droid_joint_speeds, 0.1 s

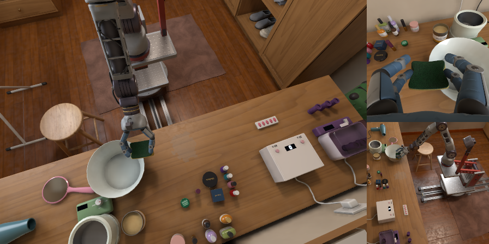R joints 10 23 127 -3 -22 95, 916 -108 174, 78 -12 -61, -18 -98 -3, 69, tips 18 -43 147, 18 43 147, -18 42 146, -18 -41 147. Torso joints 358. Base. Camera 1135 -15 892, -36 14 -92, 33 94 1

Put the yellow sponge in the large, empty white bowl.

[0.02, 0.01, -0.29, 1.74, 0.43, -1.30, 0.45, 0.000, 0.000, 0.000, 0.000, 0.000, 0.000, 0.000, 0.000, 0.000, 0.000, 0.000, 0.000, 0.000, 0.000, 0.000, 0.00]
